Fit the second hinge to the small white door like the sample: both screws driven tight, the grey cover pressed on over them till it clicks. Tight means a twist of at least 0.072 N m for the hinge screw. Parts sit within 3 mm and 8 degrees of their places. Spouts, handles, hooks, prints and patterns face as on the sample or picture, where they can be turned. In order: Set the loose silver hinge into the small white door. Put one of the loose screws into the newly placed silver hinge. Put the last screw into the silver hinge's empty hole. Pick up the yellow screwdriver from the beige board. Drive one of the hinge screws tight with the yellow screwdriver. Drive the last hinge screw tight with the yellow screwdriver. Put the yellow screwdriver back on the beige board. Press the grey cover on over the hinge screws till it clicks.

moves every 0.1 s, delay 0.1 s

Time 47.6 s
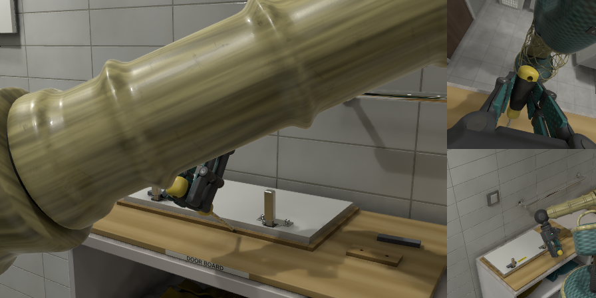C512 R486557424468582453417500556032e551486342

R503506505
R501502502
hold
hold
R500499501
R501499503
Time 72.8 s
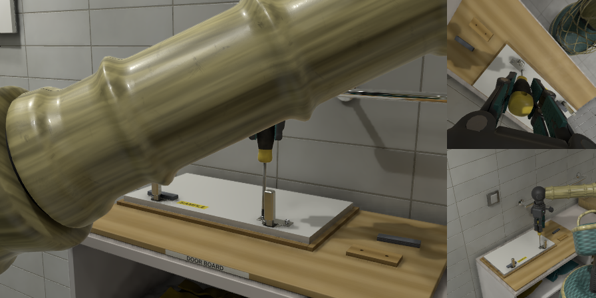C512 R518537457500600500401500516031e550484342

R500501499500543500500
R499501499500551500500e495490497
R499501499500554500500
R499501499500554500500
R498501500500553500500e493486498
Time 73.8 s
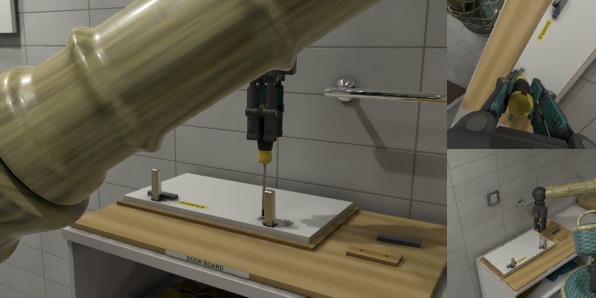C512 R518537456500600500543500590031e542470339

R498501500500554500500e487481501
R499501501499553501500
R499501501499554501500e484478503
R499501501499555500500
R498501501499556500500e479474504
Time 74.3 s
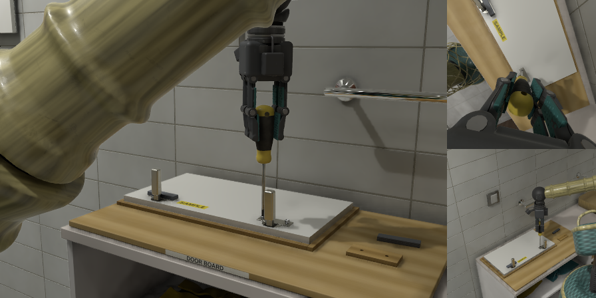C512 R517537457500600501599500511031e535459339

R499501501499556500500
R499501501500556501500e474472506
R499501501500558500500e472471508
R499501502499559500500
R500501502499559501500e463469514
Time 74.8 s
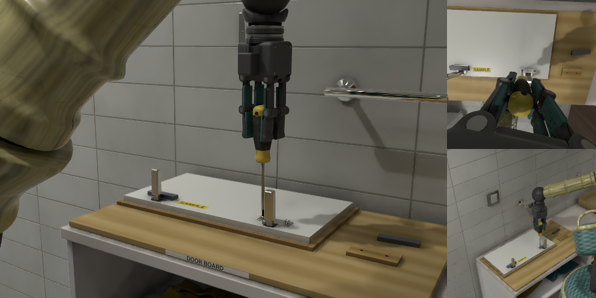C512 R517537457500600501558501418031e522444342

R500501502499557500500e463471514
R500501501500547500500
R500501500500532500500
R500501500500517500500
hold
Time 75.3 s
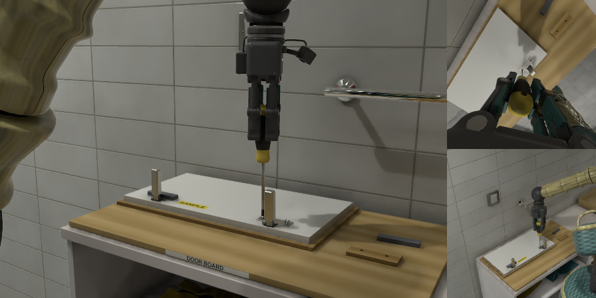C512 R517537457499600500479500402031e505431348

hold
R500498500499501499500
R499495500500499499500
R499495500500482499500e514509493
R499497499499462500500e529520488
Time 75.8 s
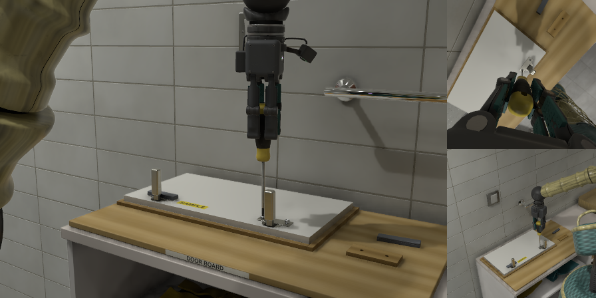C512 R517536457500600500479500402031e503429348

R500500499499450500500e537527487
R499500499500445500500
R498499498500444500500e536531488
R498499498500444500500
R500500499500444500500e530530493
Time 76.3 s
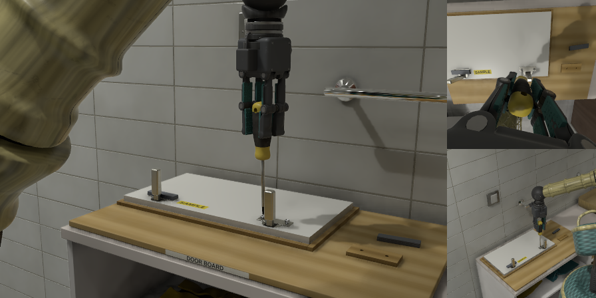C512 R517536457500600500569500427031e520443342

R500500499499444500500
R501500499499444500500e525529496
R500500499500443500500
R501500499500445500500
R501500499500446500500e517523499
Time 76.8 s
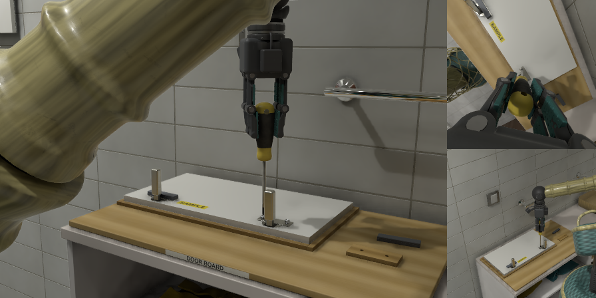C512 R517536456500600500597500524031e534458339

R500500500500446500500
R501500500500446500500e515522500
R501499501500446500500
R501500501500446500500
R500500501500447499500e510517503
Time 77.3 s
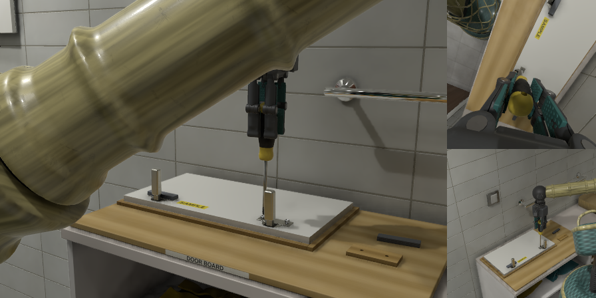C512 R518536456499600500531500595031e542470339

R500500501500447499500
R500500502500446500500
R500500502500445500500e508515504
R499499502500446500500
R499500502500446500500
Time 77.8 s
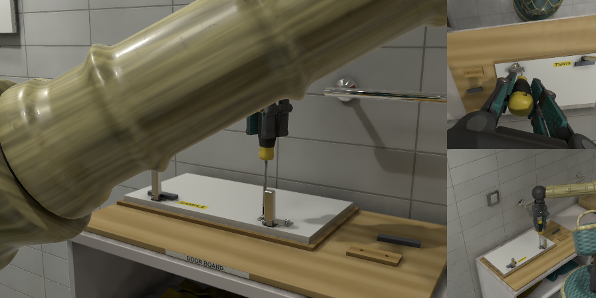C512 R518536457500600500436500577031e547478340

R499499502500450500500e506512504
R499499502500456499500
R499500501500468500500
R499500500500484500500
hold
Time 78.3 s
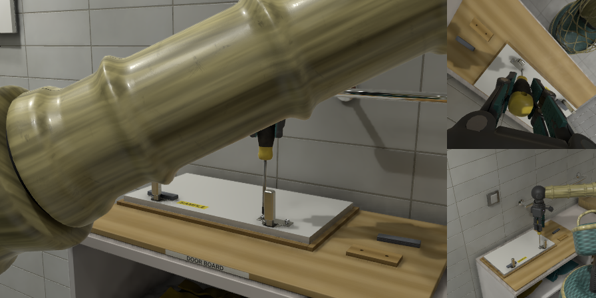C512 R518536458500600500401500511031e550483342

R499499500
R499499500500500500500
R499501500500501500500
R499504500500503500500
R500504500500508500500
R500502500500518500500
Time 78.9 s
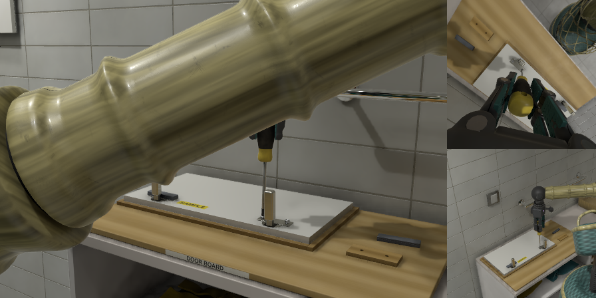C512 R518537457500600500401500513031e550483342

R500501500500530500500e498496499
R500501499500542500500
R500501499500550500500
R499501498500553500500e494489497
R498501499500554499500
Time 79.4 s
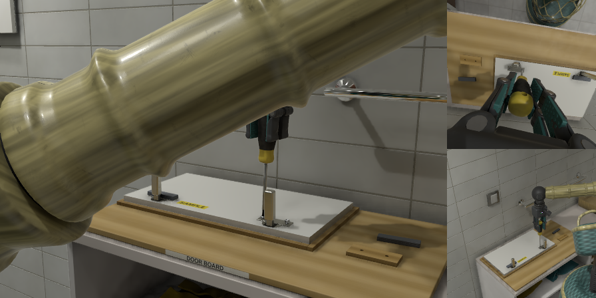C512 R519537457499600500433500575031e548480341

R499501499500553500500e494488498
R499501499500553500500
R499501499500553500500
R498501499500553500500e491485498
R498501499500553500500
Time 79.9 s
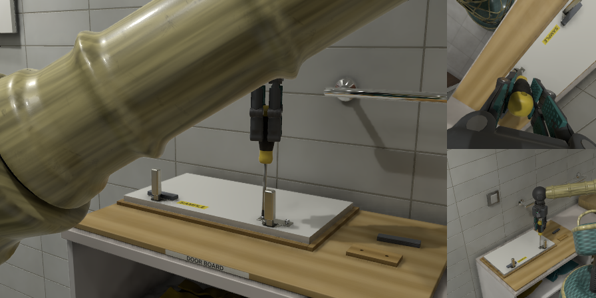C512 R518537456500600500527500596031e544472339

R498501500500553500500e489483500
R498501500499553500500
R498501501499554500500e485479502
R498501501499553500500
R498501501500554500500e482476503
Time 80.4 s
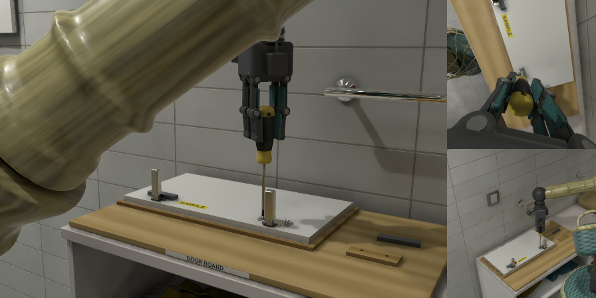C512 R517537456500600500595500530031e537463339

R498501501500556500500
R498501502499556500500e478473506
R498501502499556501500
R499501502500557501500e472471508
R499501502500557500500e470471509
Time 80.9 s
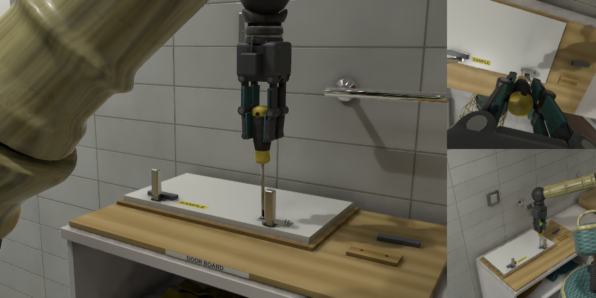C512 R517537457500600500574500433031e526449341

R499501502500559500500
R500501502500557501500e464470514
R500501502500545500500
R500501502500533500500e477484510
R500501501500517500500
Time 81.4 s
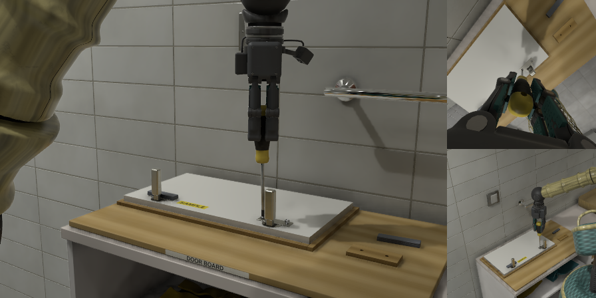C512 R517537458500600500487500401031e509433347

hold
hold
R500498500500501500500
R499495500500499500500
R499495500500482499500
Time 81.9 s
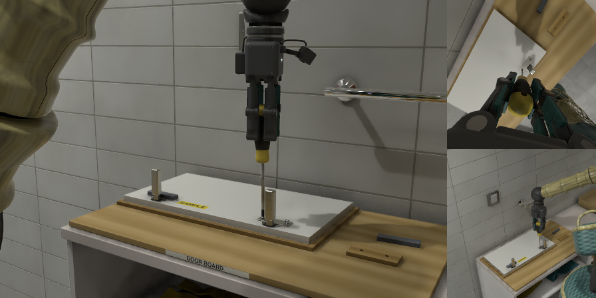C512 R517537458499600500476500403031e505431348

R498497499500463499500e526519490
R499500498499450500500
R500501498499443500500e538532488
R499499498500441500500
R499499498500441500500e534532491
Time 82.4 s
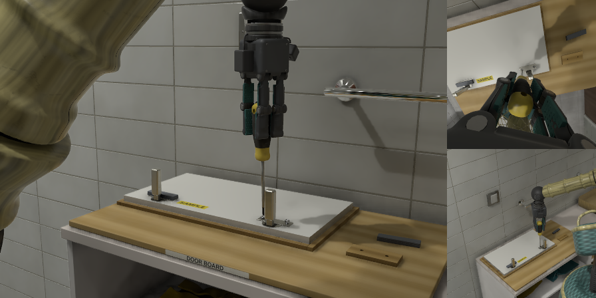C512 R516536457500600500554500416031e518441343

R500499498500442500500
R501501499500442500500e526530495
R501500499499444500500
R501499499499445500500e520526498
R501499500500446500500
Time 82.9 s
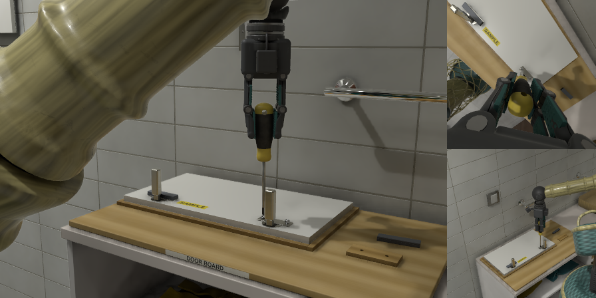C512 R517536456500600500600500507031e533457339

R501501500500446500500e517523499
R501500500500446500500
R501500501500446500500e513520501
R501500501500448500500
R501500501500455500500
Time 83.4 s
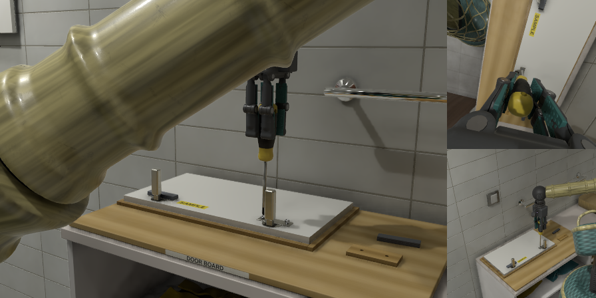C512 R518536456500600500547500588031e542469339

R500499501500467499500e507511502
R499499501500483500500
R499500500500495500500
hold
hold
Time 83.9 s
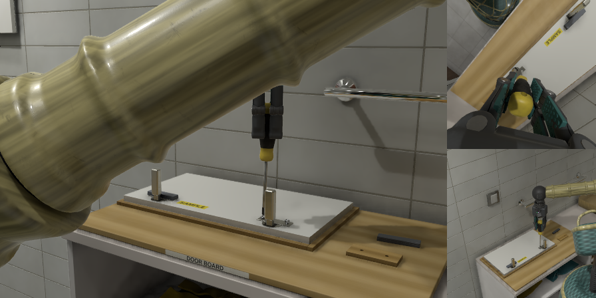C512 R518536456500600500509500600031e545474339

R499502500500502500500
R500505500500506500500
R499504500500514500500
R499501500500525500500
R498501499500538500500
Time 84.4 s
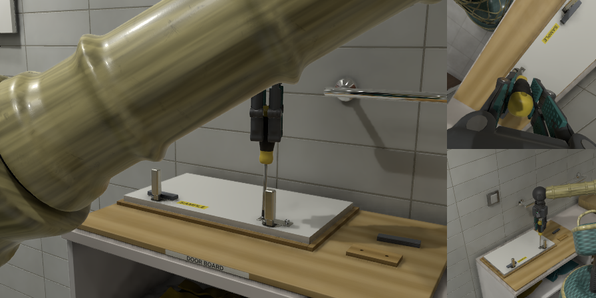C512 R518537456500600500524500597031e544473339

R498501499500548500500e491485499
R497501499500552500500
R498501500499554500500e487481501
R497501501499554500500
R498501501500554500500e484478502
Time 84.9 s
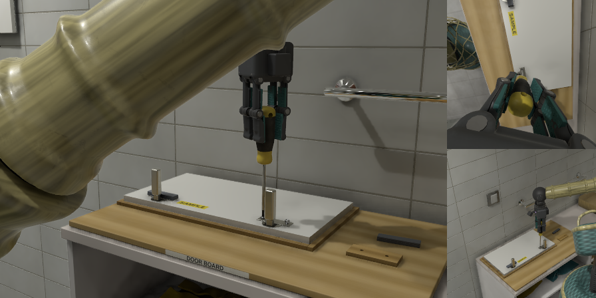C512 R517537456500600500591500540031e539465338

R498501501500553500500
R498501501500553501500e481476504
R498501502500554501500
R498501502499553500500e477474507
R498501502499553500500
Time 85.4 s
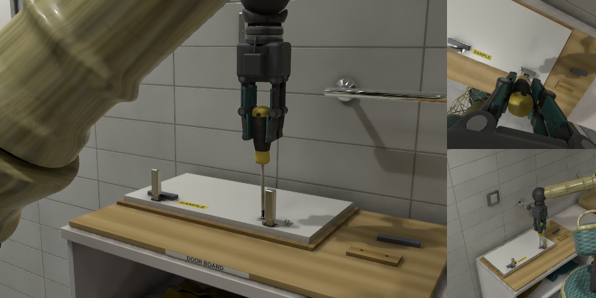C512 R516537456500600501583500445031e529452340

R499501503500553501500e472473509
R500501502500553501500e471474510
R500501502500554500500
R500501502500553500500e464472515
R500501502499551500500
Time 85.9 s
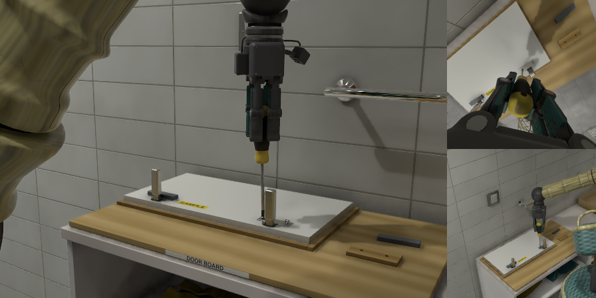C512 R517537457500600501499501400031e513437345

R499499500500482500500e511508496
hold
hold
hold
R498500501
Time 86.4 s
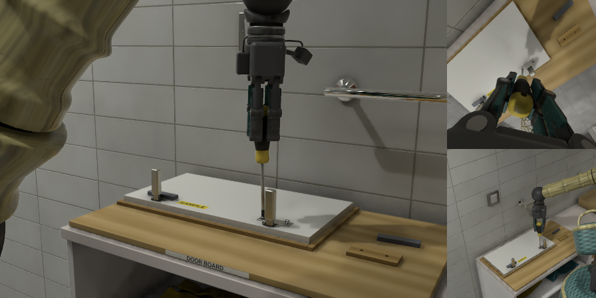C512 R517537457498600501504501400031e513436345

R498498501500500498500
R499496501500503499500
R498493501500495499500
R497491500499475498500e513510493
R498493497499458499500e527522489
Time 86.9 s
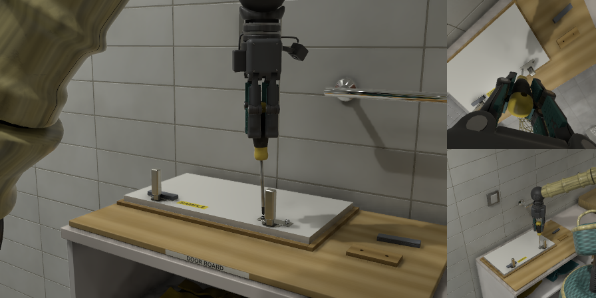C512 R516535458501600500511500401031e511435345

R502498496499448500500e533529488
R503500496499444501500e533531489
R503500496499445500500e530531491
R504499496499447500500e527529492
R506500495499447500500e524528493
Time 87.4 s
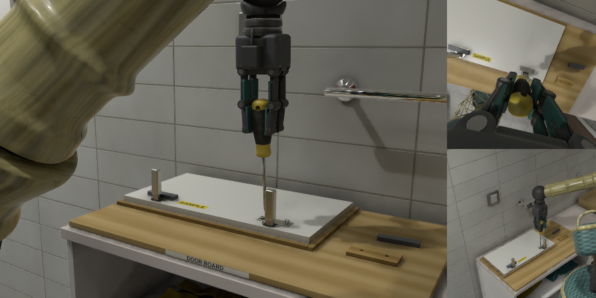C512 R517534455502600500589499454031e527449339

R508500496499447500500e522528493
R508500496499447500500e520527493
R508500495499447500500e519526494
R509500496499447499500e517524495
R509500496499448499500e514522496
